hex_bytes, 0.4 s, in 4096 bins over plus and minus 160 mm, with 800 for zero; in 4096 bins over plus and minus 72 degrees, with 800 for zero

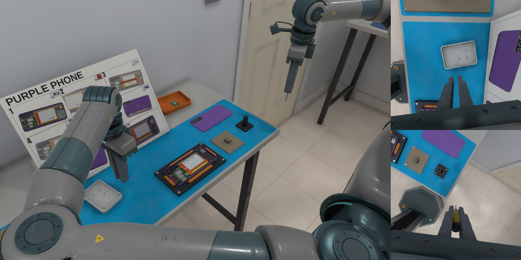R 321 545 847, 0 100 0, 41 0 91, 14. L -206 648 543, 1 100 0, -80 0 60, 13. Base. Camera 1545, 0 66 75, 100 0 0

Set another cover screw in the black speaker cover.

8027FC7FF800800800FFB9E18C289A7F58047E3E69800800800
